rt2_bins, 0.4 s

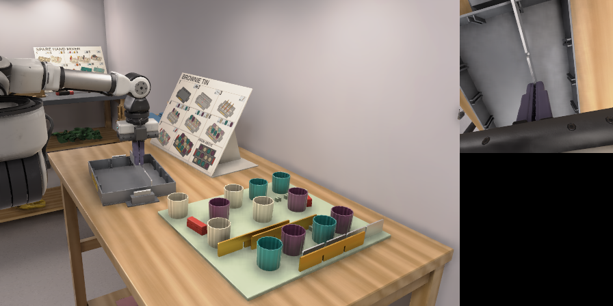R 603 414 61, 0 3 -100, 99 -12 0, 2. Base. Camera 218 -648 467, 53 79 -32, 84 -55 3

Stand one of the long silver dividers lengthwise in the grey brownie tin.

0 128 129 120 125 129 128 254 128 128 128
